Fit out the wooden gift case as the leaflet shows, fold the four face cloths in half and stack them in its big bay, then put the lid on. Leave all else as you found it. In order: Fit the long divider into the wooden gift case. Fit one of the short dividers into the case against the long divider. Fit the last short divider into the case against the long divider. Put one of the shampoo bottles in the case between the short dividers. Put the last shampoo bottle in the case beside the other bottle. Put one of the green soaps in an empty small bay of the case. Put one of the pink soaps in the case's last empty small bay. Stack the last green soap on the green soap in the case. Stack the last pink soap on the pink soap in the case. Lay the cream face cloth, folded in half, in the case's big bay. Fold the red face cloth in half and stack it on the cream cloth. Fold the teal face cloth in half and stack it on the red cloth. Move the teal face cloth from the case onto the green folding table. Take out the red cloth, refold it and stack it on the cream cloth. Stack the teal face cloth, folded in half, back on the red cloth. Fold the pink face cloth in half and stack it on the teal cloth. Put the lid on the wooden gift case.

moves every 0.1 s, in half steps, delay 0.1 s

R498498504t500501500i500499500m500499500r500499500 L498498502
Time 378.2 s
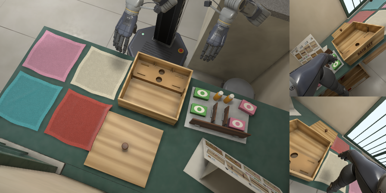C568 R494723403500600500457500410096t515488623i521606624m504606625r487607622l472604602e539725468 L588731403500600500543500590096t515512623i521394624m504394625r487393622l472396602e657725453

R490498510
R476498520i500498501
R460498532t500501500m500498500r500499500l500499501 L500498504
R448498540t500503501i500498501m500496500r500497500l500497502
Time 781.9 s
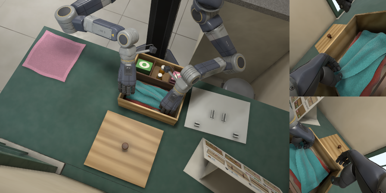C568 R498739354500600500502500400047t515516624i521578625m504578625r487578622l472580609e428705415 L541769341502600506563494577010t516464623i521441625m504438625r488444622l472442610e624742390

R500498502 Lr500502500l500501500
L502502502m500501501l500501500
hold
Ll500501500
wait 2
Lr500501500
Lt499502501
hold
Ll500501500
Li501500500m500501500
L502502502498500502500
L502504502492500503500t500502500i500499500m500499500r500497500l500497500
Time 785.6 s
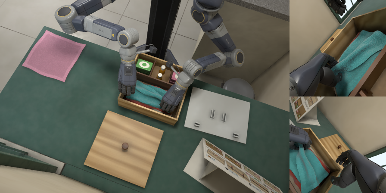C568 R498739354500600500502500400047t515516624i521578625m504578625r487578622l472580609e428705415 L542770344496599489563511577016t516465623i521434625m504432625r488436622l472434610e627749401

Lt500503501l500502500
Lt500504501r500502500
hold
Ll500501500
Lt500503501i500499501
L500498502502500498500
L500494502507500495500
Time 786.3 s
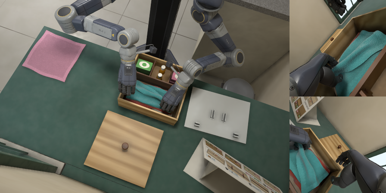C568 R498739354500600500502500400047t515516624i521578625m504578625r487578622l472580609e428705415 L542770344496599490563510577019t515468624i521434625m504433625r488437622l473436610e627749401

L498490502511498493500r500501500l500501500
L498486502515498494500m500501501
L500486502515500496500r500501500
L500484504515500496500r500501500
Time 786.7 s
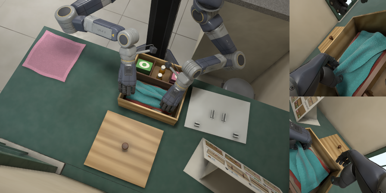C568 R498739354500600500502500400047t515516624i521578625m504578625r487578622l472580609e428705415 L543767344501600500563500578021t515469624i521434626m504434625r488438622l473437610e626745394

L499484506511500495500t500499500i500501500m500501500r500501500l500501500
L499486506506500497500r500501500
L501490506t500509500i500494500m500494500r500490500l500488500
L502492504502500500500t500513500i500491500m500490500r500490500l499486500
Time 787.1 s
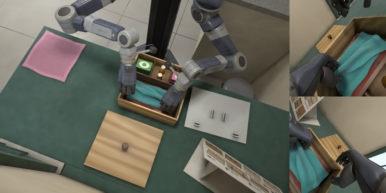C568 R498739354500600500502500400047t515516624i521578625m504578625r487578622l472580609e428705415 L543765345503600506563494578022t515470624i521433626m504434626r488437622l473435610e625742390

Lr500490500l500488500
Lr500492500l500494499
Lr500495500
hold
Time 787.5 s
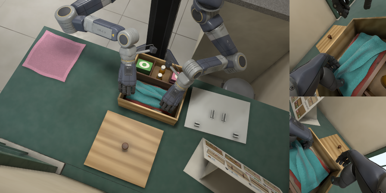C568 R498739354500600500502500400047t515516624i521578625m504578625r487578622l472580609e428705415 L543764346503600506563493577041t515481624i521425626m504425626r488425622l473423609e625741390

hold
L502496500t500494500i500506500m500509500r500505500l500506500
L502494496m500506500
Li500506500m500506500r500505500l500506500
L500496500t500496500i500506500m500506500r500505500l500505500
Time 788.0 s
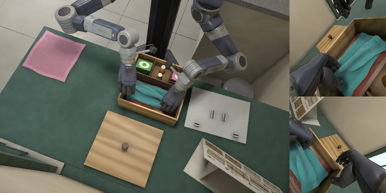C568 R498739354500600500502500400047t515516624i521578625m504578625r487578622l472580609e428705415 L543764345503600506563493577030t516476624i521431626m504431626r488429622l473428609e625741390

Lt499496500i500506500r500505500l500505500
Li500507500m500506500r500505500l500505500
Lt500496500i500507500m500506500r500505500l500505500
Lt500496500i500507500m500506500r500505500l500505500
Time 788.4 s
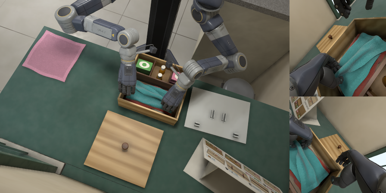C568 R498739354500600500502500400047t515516624i521578625m504578625r487578622l472580609e428705415 L543763345503600506563493577019t515472624i521439626m504438626r488436622l473434609e625741390

Lt500495500i500507499m500506499r500505500l500504500
Lt500495500i500507499m500506499r500506500l500504500
Lt500495500i500506500m500506500r500506500l500504500
Lt500495500i500505500r500506500l500504500
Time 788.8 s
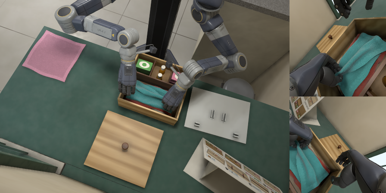C568 R498739354500600500502500400047t515516624i521578625m504578625r487578622l472580609e428705415 L543763345503600506563493577006t515467625i521446626m504446625r488442622l473439609e625741390

Lt500494500i500506499m500505500r500506500l500504500
Lt500493499i500506498m500506499r500506500l500504500
Lt500494499m500506499r500506500l500504500
Lt500490497i499506498m500503498r500505499l500508500
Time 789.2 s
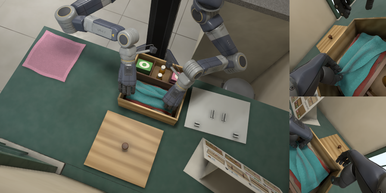C568 R498739354500600500502500400047t515516624i521578625m504578625r487578622l472580609e428705415 L543763345503600506563493577003t515467626i521448626m504449627r488450622l473444609e625741390

Lt501485495i499509497m501504497
L498500500500502502500t502480494i499512496m501506497
hold
hold
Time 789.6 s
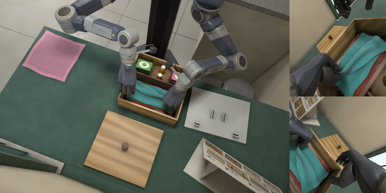C568 R498739354500600500502500400047t515516624i521578625m504578625r487578622l472580609e428705415 L543764344502600506564494577002t515466625i522449626m504448627r488453621l473451609e625741390

hold
L500496504504500498500t501480493m500507496
L500494504508500497500
L500494504510500497500
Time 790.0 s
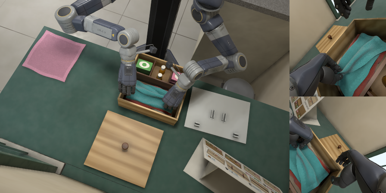C568 R498739354500600500502500400047t515516624i521578625m504578625r487578622l472580609e428705415 L543763345503600509564491577002t516465625i522449626m503448627r488453621l473451609e624740389

L501492506510500497500
L503492506513500495500
L503492508513500495500e496478481
L503496512513500495500
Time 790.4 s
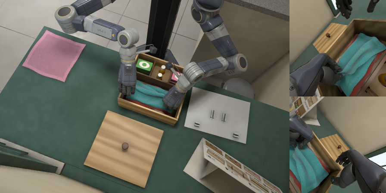C568 R498739354500600500502500400047t515516624i521578625m504578625r487578622l472580609e428705415 L544762346506598518563482575001t516465625i522449626m503449626r488453621l473451609e623737385

L502498514513500495500
L503500512513500495500
L503500512513500495500
L503502512513500495500
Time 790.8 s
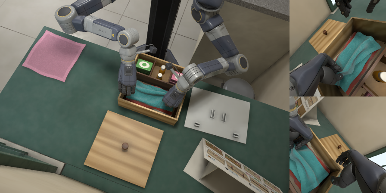C568 R498739354500600500502500400047t515516624i521578625m504578625r487578622l472580609e428705415 L544762349509596528562473573001t516465625i522449626m503449626r488453621l473451609e622735383

L503502510511500495500
L503502510506500497500
L503502508504500498500
L501502506
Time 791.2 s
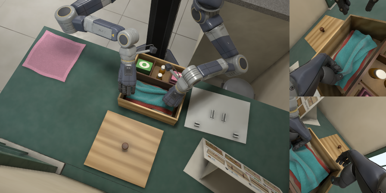C568 R498739354500600500502500400047t515516624i521578625m504578625r487578622l472580609e428705415 L545763351511594533562467572001t516465625i522449626m503449626r488453621l473451609e622735383

L500500504
hold
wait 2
L500492502500500498500
L500486502
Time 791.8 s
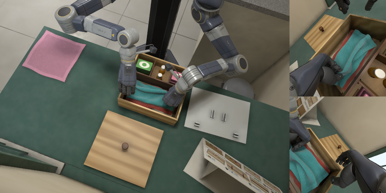C568 R498739354500600500502500400047t515516624i521578625m504578625r487578622l472580609e428705415 L545762351512593534561466571001t516465625i522449626m503449626r488453621l473451609e622734382

L500484502502500498500
L500482502504500498500
L502482504504500498500
L501482506504500498500
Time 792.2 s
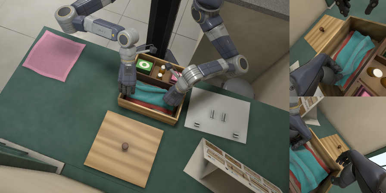C568 R498739354500600500502500400047t515516624i521578625m504578625r487578622l472580609e428705415 L545759351513592536561464571001t516465625i522449626m503449626r488453621l473451609e621732380

L503484510504500498500
L502486514504500498500
L504492515504500498500
L504496515504500498500
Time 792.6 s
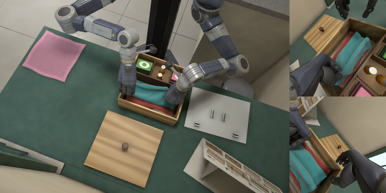C568 R498739354500600500502500400047t515516624i521578625m504578625r487578622l472580609e428705415 L546756354514591539561461569001t516465625i522449626m503449626r488453621l473451609e621731380

L503500512
L501502508
L501502506
hold
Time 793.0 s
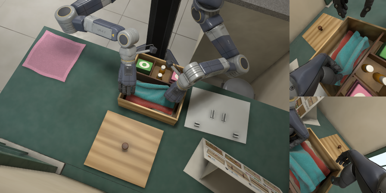C568 R498739354500600500502500400047t515516624i521578625m504578625r487578622l472580609e428705415 L547756355514591540560460569001t516465625i522449626m503449626r488453621l473451609e621731380

hold
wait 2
L500504500
L498508500
L498510500498500500500
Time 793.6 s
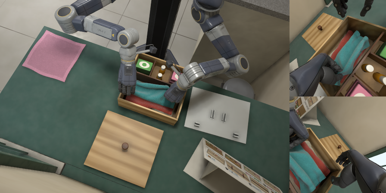C568 R498739354500600500502500400047t515516624i521578625m504578625r487578622l472580609e428705415 L547757355514591540560460569001t516465625i522449626m503449626r488453621l473451609e621732381

L498512498
L498514496496500502500
L496516496494500501500e505506507
L497514494494500503500e505504507
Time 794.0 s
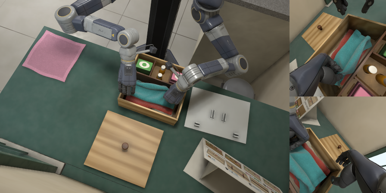C568 R498739354500600500502500400047t515516624i521578625m504578625r487578622l472580609e428705415 L546761354513592537561463570001t516465625i522449626m503449626r488453621l473451609e622734382

L497510492492500503500
L495508491492500503500
L495508491490500503500
L495508491490500503500
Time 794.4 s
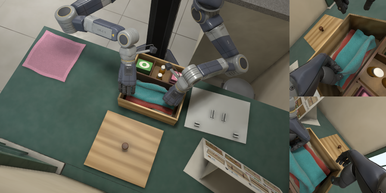C568 R498739354500600500502500400047t515516624i521578625m504578625r487578622l472580609e428705415 L545763351511594531562469572001t516465625i522449626m503449626r488453621l473451609e622735383

L497506492492500503500
L499506494494500503500
L498506496496500502500
hold
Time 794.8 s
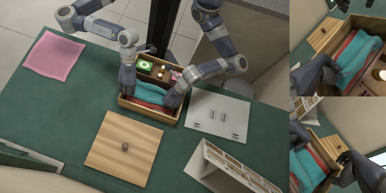C568 R498739354500600500502500400047t515516624i521578625m504578625r487578622l472580609e428705415 L545765349509596527562473574001t516465625i522449626m503449626r488453621l473451609e623737385

L498500502498500500500
hold
L500498502
hold
R500500502t500501500r500498500l500498500
R506508505t500505500i500498500m500499500 L500500502498500502500
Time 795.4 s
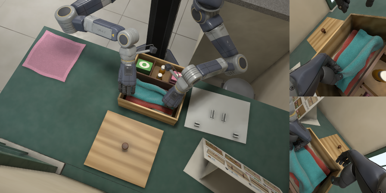C568 R498739354500600500502500400047t515516624i521578625m504578625r487578622l472580609e428705415 L545765349509596526562474574001t516465625i522449626m503449626r488453621l473451609e623737385

R511516509t500504500i500497500m500497500r500496500 L502500502494498501500
R517524512t500504500i500495500m500496500r500496500l501496500 L502500502492498503500
R521532512t500503500i500495500m500496500r500494500l501496500 L502502504492500503500
R523536515t500503500i500495500m500496500r500495500l500496500 L502504504490500503500
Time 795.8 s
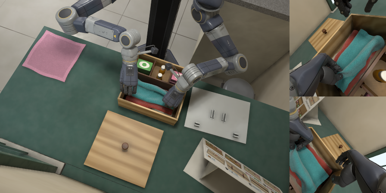C568 R501744355500600500502500400040t515520624i521574625m504575625r488574622l472577609e430708414 L545765349507597522562478575001t516465625i522449626m503448626r488453621l473451609e624739387

R523536515t500503500i500496500m500496500r500494500l500496500e509512493 L502504502487500505500
R521538514t500503500i500495500m500496500r500495500l500496500 L502504502487500505500
R519540512t500507500i500496500m500492500r500494500l500495500 L502506504487500505500
R515542512498500500500t500503500i500496500m500496500l500495500 L502506504487500505500
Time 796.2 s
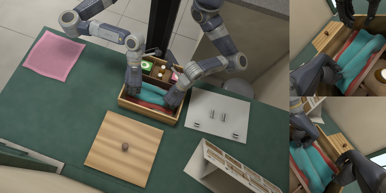C568 R505752358500600500502500400031t515524624i521569625m504570625r488567622l473572609e432712413 L545766349504599513563487577001t516465625i522449626m503448626r488453621l473451609e626742392

R513542513t500503500i500495500m500496500r500495500l500495500 L502506504487500505500
R509540511496500500500t499503500m500496500l500495500 L500504504488500503500
R507538509i500495500l500495500e504518502 L500504504488500503500
R503536506496500502500t500504500m500496500e502514502 L502506502487500505500
